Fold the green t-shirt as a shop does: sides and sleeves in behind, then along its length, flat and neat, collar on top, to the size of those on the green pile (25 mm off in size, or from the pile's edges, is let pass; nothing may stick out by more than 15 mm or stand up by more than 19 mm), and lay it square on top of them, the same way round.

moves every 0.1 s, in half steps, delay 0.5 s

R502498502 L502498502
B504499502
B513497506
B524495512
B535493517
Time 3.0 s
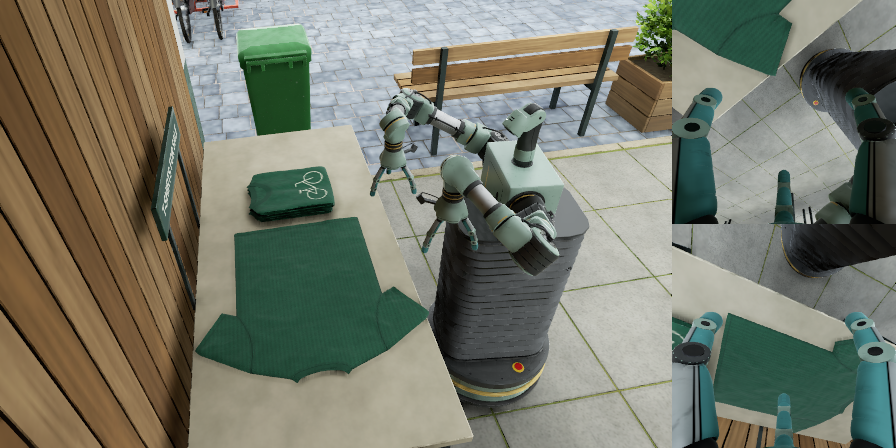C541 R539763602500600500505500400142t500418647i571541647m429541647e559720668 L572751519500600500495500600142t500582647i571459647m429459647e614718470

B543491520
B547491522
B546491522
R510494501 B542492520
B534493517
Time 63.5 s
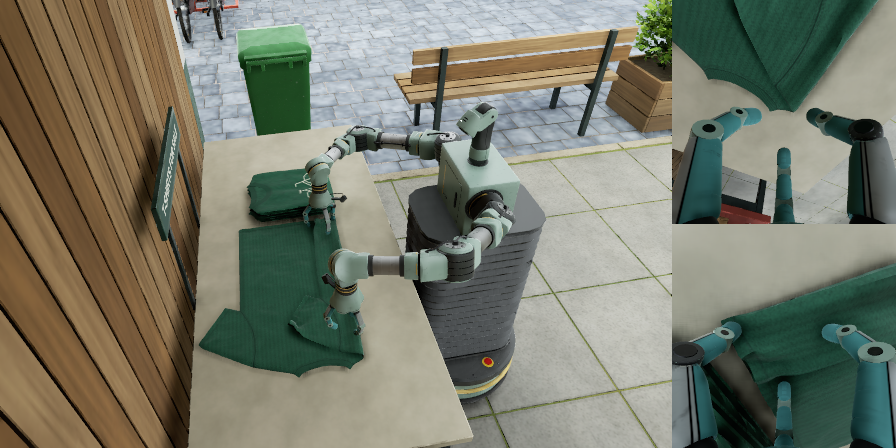C541 R475825624503598483438489422100t500438647i549528647m452528647e514769692 L498793477500600500535500594059t500537646i532481647m468481647e569730475

R502466502502498502500i498499500m502499500
R500466500506492503500t500506500i492495500m508495500
R500464498512486503500t500501500i499499500m501499500
R499462494514482504500t500507500i491495499m508495499
R499460492516480504500t500501500i502501500m498501500
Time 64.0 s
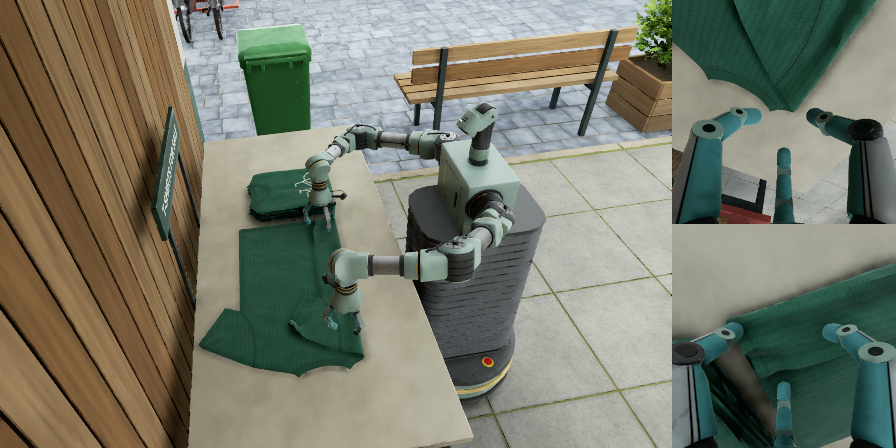C541 R475821624503598483438488422098t500442646i549528647m451528647e514767692 L498793477500600500535500594059t500537646i532481647m468481647e569730475

R497458490516478504500
R497456488516478504500t500499500i503502500m497502500
R495454487516480504500
R497460490514482504500
R499472494
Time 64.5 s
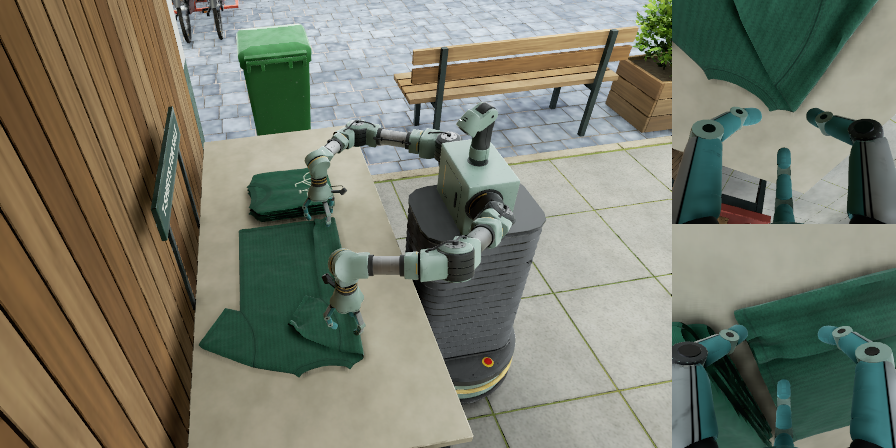C541 R475815623502599488444492418085t500447647i543525646m457525647e513762690 L498793477500600500535500594059t500537646i532481647m468481647e569730475

R500484498504494502500
hold
hold
hold
R504498496500488500500t500499500i501501500m499501500 L501498508500488502500t500502501i502499500m498499500
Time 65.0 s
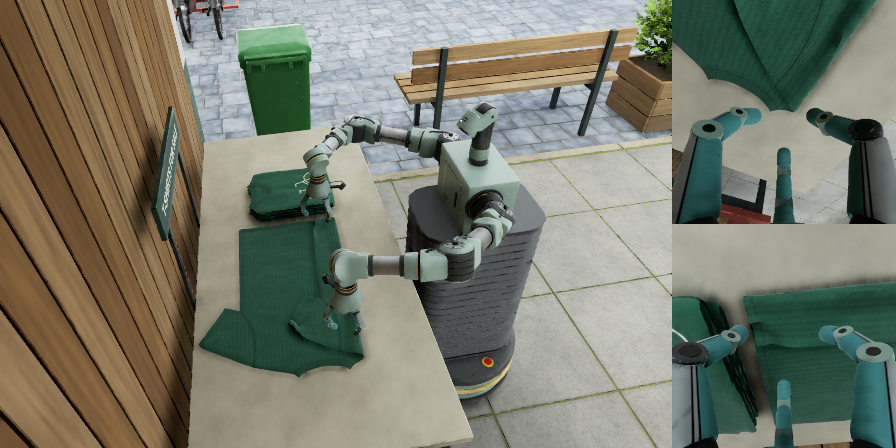C541 R474807621501600499456499410089t500447647i545526646m454526647e510753683 L498793477500600500535500594059t500537646i532481647m468481647e569730475

R505498492502476502500t500498500i503501500m498501500 L500500516502476502500t500504501i504498500m496498500
R507498489502464502500 L500500522502466502500t500504500
R507498489502460502500t500497500i503501500m497501500 L499502524502462502500
R507498489502460502500i502501500m498501500 L499502526502460502500t500503500i503498500m497498500
R507500489504460502500t500497500i502502500m497502500 L499502526502460502500t500503500i503498500m497498500
R507500489504460502500 L499502524502460502500t500504500i504498500m496498500
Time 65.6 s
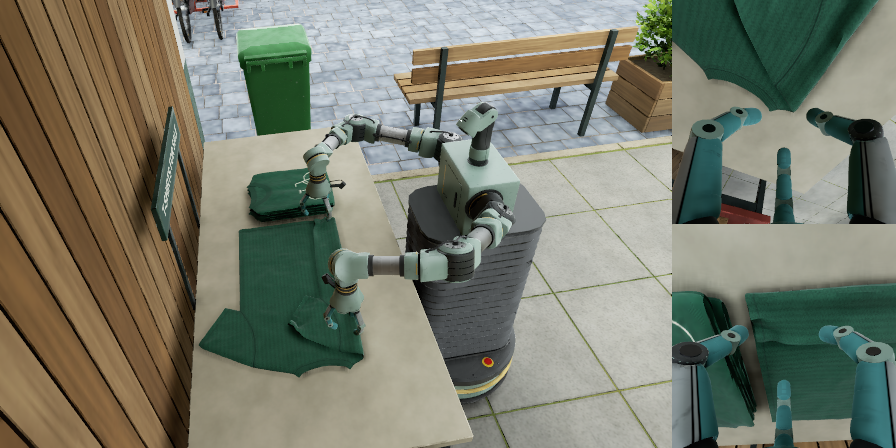C541 R473806621500600500458500409090t500447647i545526646m454526647e510751681 L498793477500600500534500594059t500538646i532481647m467481647e569730475

R509500489502458502500t500498500i502502500m498502500 L499504524502460502500m497498500
R507500489502458502500t500498500i502501500 L500504522504460502500t500504500i504498500m496498500
R507500491502458502500t500497500i503501500m498501500 L499506524504460502500t500504500m497498500
R507500491502460502500t500498500m498501500 L500506522504460502500t500504500i504498500m496498500
R507500491502460502500t500497500i503501500m497501500 L498508522502460502500t500504500i503498500m497498500
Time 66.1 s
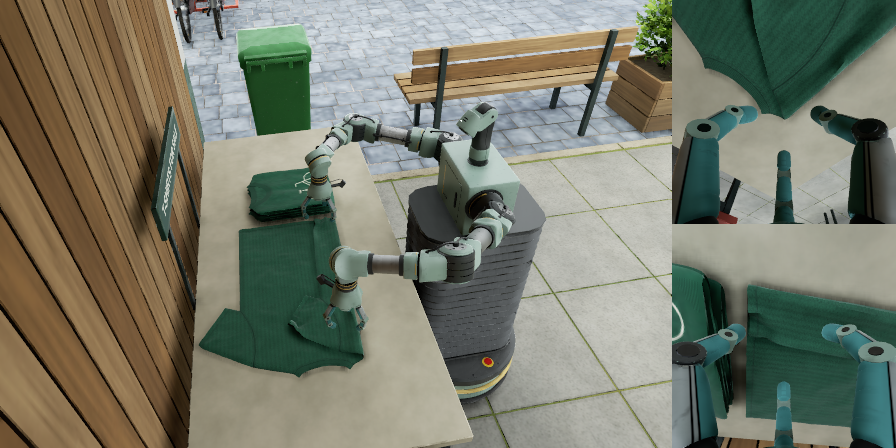C541 R474806618498600501482501402097t500443647i549528646m451528647e510749679 L498794481499600501509499600070t500543647i537478647m463479647e569731475

R507500491502460502500i502501500 L500508522502462502500t500504500i504498500m497498500
R507500491504460502500t500497500i503502500m497501500 L500508522502462502500t500504500i503498500m497498500
R507502493504460502500m498501500 L500508520502460502500t500504500i504498500m496498500
R507502493504460502500t500498500i502502500m498502500 L500508520502460502500t500503500i504498500m496498500
R507502493502458502500 L500508520502460502500t500503500
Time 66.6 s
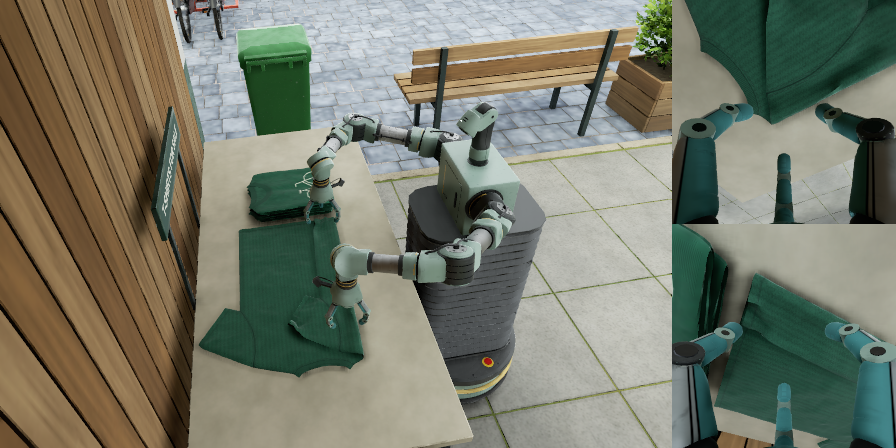C541 R475806616496600502511503401104t500440647i552530647m449530647e509748678 L497796485497600502482497598081t500549647i542476647m458476647e569732474

R507502493502458502500t500498500i502501500m497502500 L500510518504460502500t500504500i504498500m497498500
R507502493502460502500t500498500i502501500m498501500 L500510518504460502500i503498500m497498500
R507502493502460502500t500497500i503501500m497501500 L500510516502460504500t500503500i503498500m497498500
R505502494502460502500i502501500 L500510516502460504500t500503500i503498500m496498500
R505502494502460502500t500497500i503501500m497501500 L500512516502462502500t500503500i503498500
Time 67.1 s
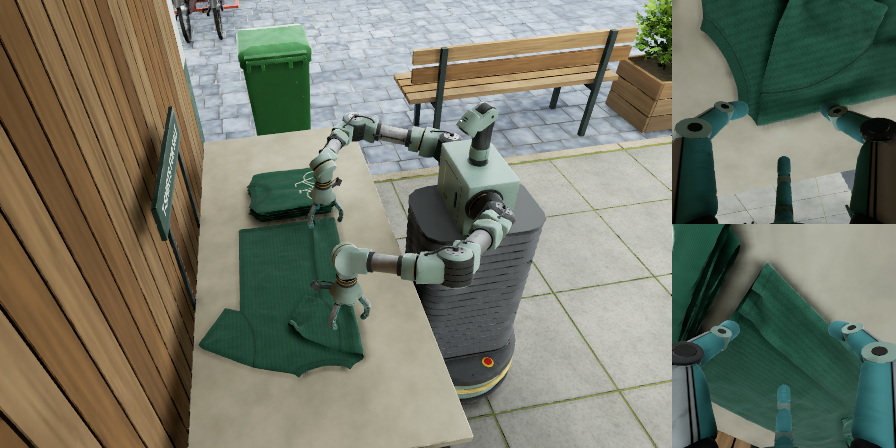C541 R476807614494600503537505407111t500436647i555532647m445531647e509747676 L496798489495600502457496590092t500554647i547473647m453473647e569734474

R505504494502458502500i502501500 L500512516504462502500t500504500i503498500m496498500
R505504494502458502500t500497500i503502500m498502500 L500514516502462502500i503498500
R507504495504460502500i502501500 L500514516502460502500t500504500i503498500m497498500
R506504497504460502500t500498500i502502500m498502500 L500512514502460502500i503498500m497498500
R506504497502460502500 L500512514504460502500t500504500i504498500m496498500
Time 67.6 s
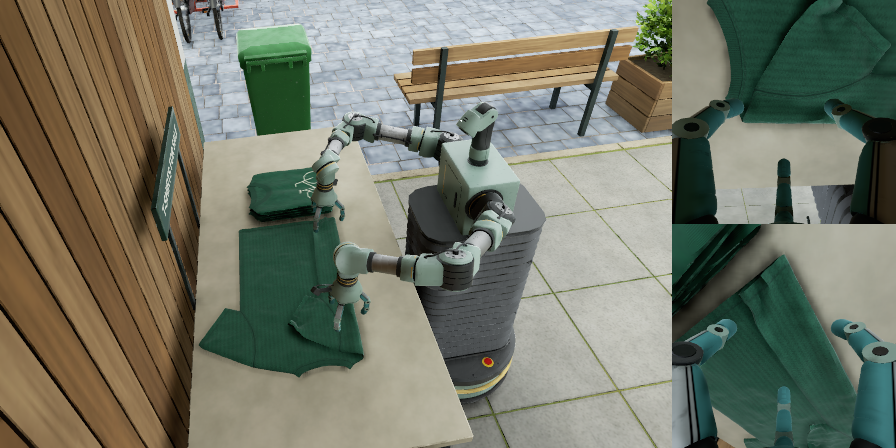C541 R477808612492600503561507421117t500433647i558533647m442533647e509746676 L496800492492600502434493575102t500559647i551471647m449471647e569736473

R504506496502460502500t500498500i502501500m497501500 L501514512504460502500
R504506498502460502500t500498500i502501500 L501514512502460502500t500504500i504498500m497498500
R504506498502458502500t500497500i503501500m497501500 L501514510502460502500t500503500m497498500
R504504498502458502500i502501500 L501514510502460502500t500504500i503498500m496498500
R504504498502458502500t500498500i502501500m498501500 L501516510502460502500t500503500i503498500
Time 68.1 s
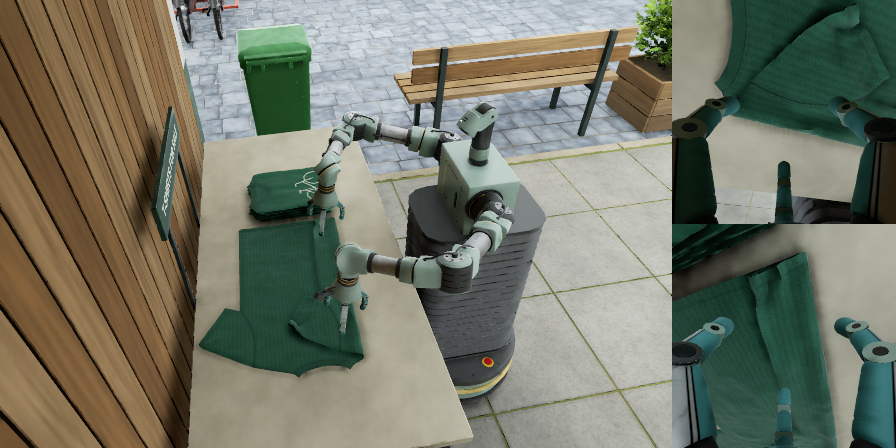C541 R478809611490599502580509441125t500429647i561535647m440535647e509745675 L495804494491600501417491555112t500565647i556468647m444468647e568738473

R504504498504460502500 L501516508502462502500t500504499i504498499m497498499
R502506498504460502500t500498500i502501500m498501500 L501514508502462502500t500503500m497498500
R502506498504460502500 L501516506502462502500t500504500i503498500m496498500
R502506500502460502500t500497500i502501500m498501500 L501516506502460502500
R504506500502460502500m499501500 L502516504502460504500t500504500i503498500m497498500
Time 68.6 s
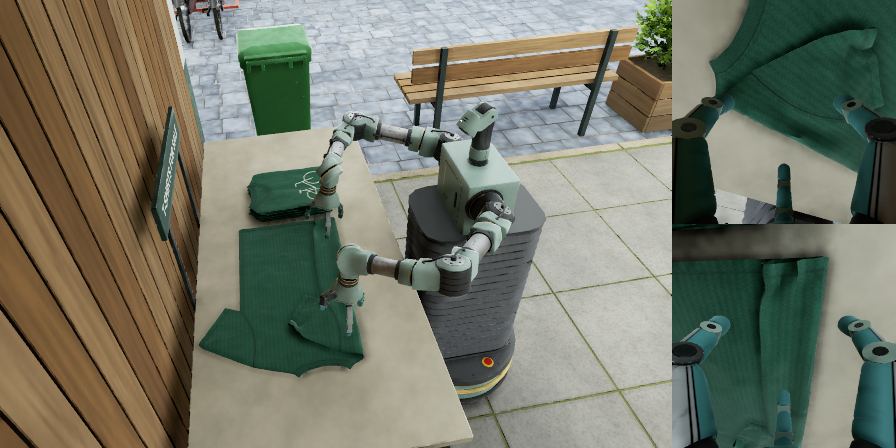C541 R478811610488599501593511466133t500426647i564537647m436537647e509745675 L495807496489599500405489530123t500570647i560465647m439465647e568740472

R504508502502460502500t500498500i501501500m499501500 L502514504504460504500i503498500
R504508502502466502500 L502516504502466502500m498499500
R502510502502472500500 L502516504502474502500t500501500m499499500
R502512502 L502518502500484500500
R502514502 L502520502
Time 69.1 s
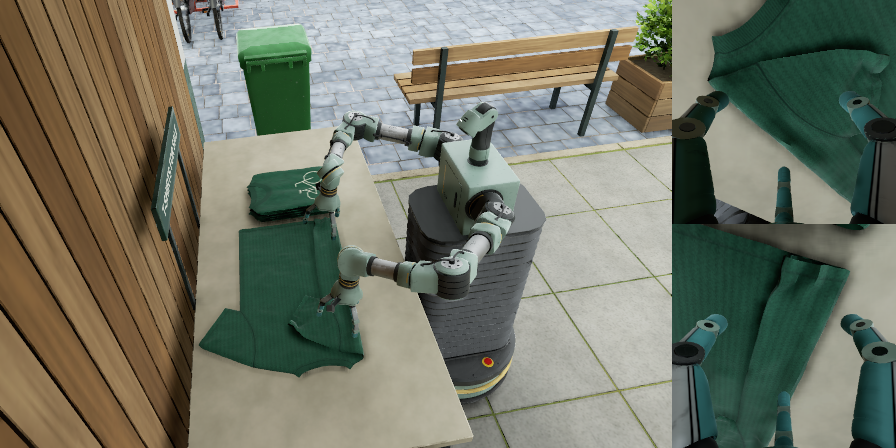C541 R478812609487599500599513493139t500423647i567539647m433538647e509745675 L495811497488599498401488504135t500576647i565462647m434462647e567742472

R502518502500496500500 L502522502500496500500
R502520500 L502522502
R502524500 L504522502
R502526500 L504524502
R502528502 L504526502
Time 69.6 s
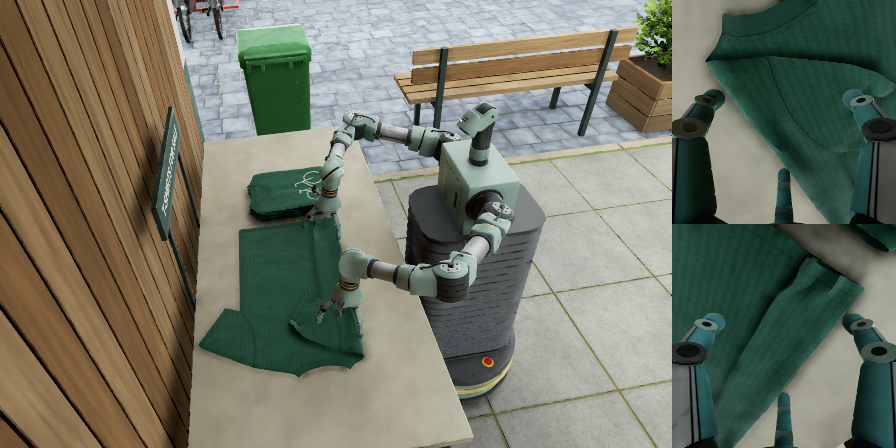C541 R478814609486599498598514515142t500421647i568539647m432539647e509745676 L495814498486599497403486482142t500579647i568460647m431460647e567745472

R502530502 L502526502
R502532502 L502526500
R502530502 L502526500
L502518502
R502510502
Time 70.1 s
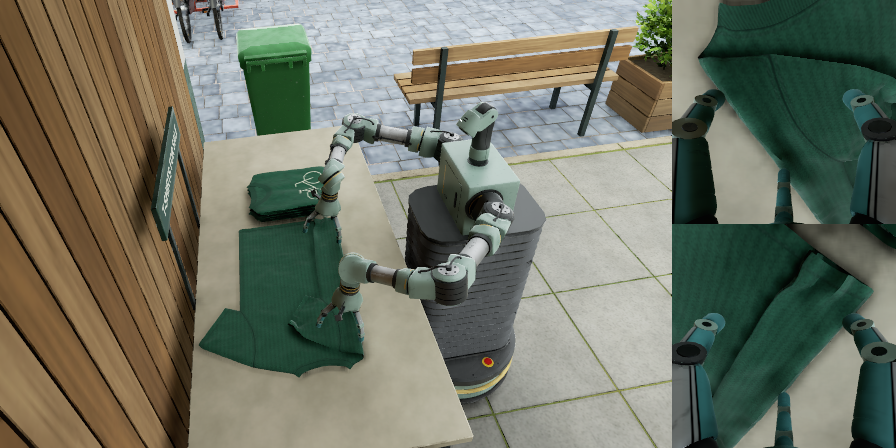C541 R478819609487599498598514517142t500421647i568539647m432539647e509748676 L495819498487599497403486480142t500579647i568460647m431460647e567748472

L502502502
hold
hold
R506502503 L506500501
R512500503i501500500 L510500501
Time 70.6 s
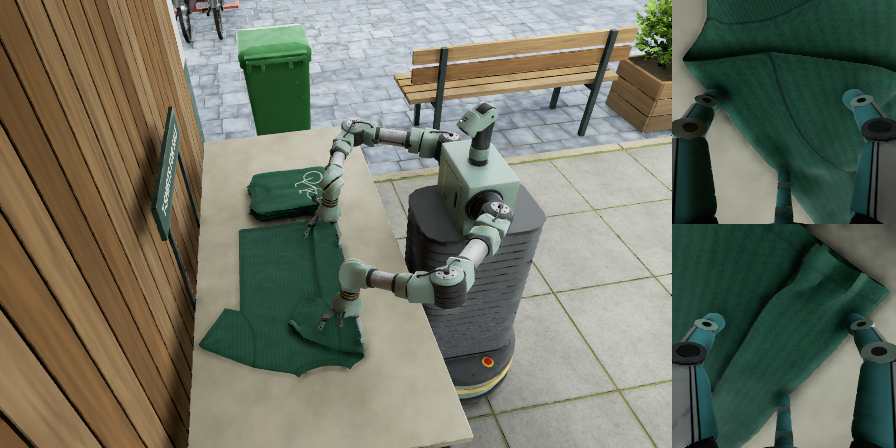C541 R478825609487599498598514517142t500421647i568539647m432539647e508752676 L495825498487599497403486480142t500579647i568460647m431460647e566751472

R518500502 L518498502
R524500503i500501500m500501500 L524498503i500501500m501500500
R528500503 L530498501
R534500504 L534498502
R536500502i500502500 L538498502m502499500
R540500503 L540498503500502500500i500499500
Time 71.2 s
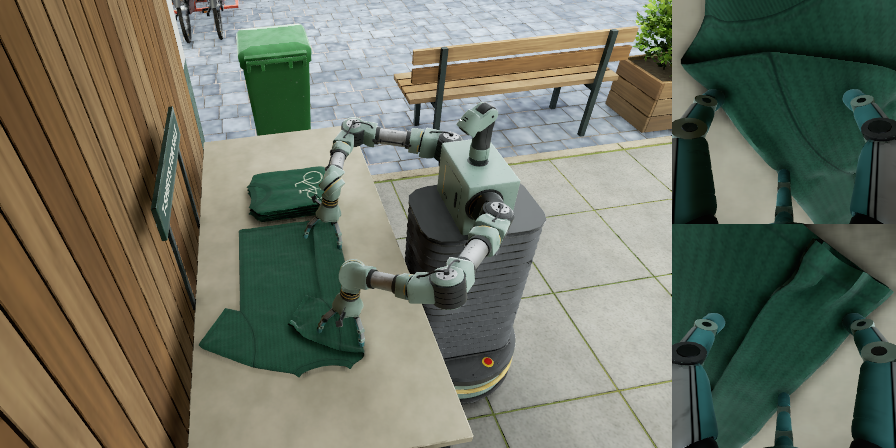C541 R479825609487599497598514517142t500421647i569539647m431539647e508752676 L495825498487599497403486480142t500579647i568460647m431461647e566751471

R540500503e502496504 L540498503
R538500502i499502500 L538498500e523494489
R532500502 L532496502m500499500e517496492
R528500503 L526496503m499500500e511496495
R518500502 L518496504
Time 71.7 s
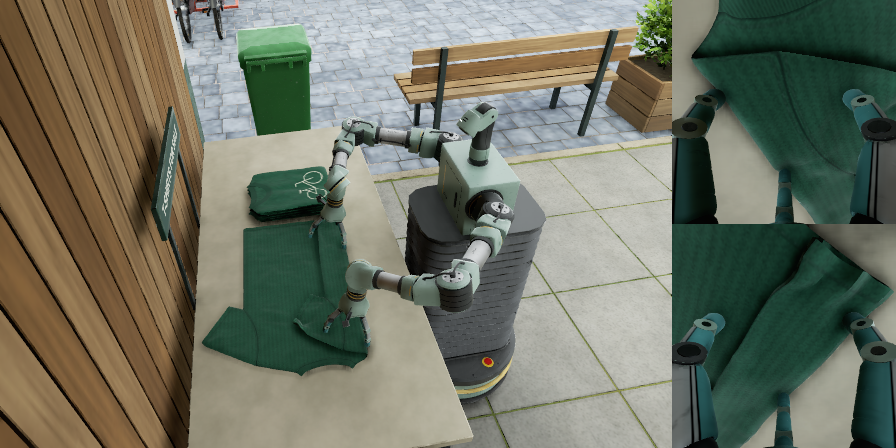C541 R484825609487599498598514517142t500421647i569539647m431539647e509752677 L501825498487599497403486480142t500579647i568461647m431462647e570751469

hold
hold
hold
hold
R504486502 L502484502
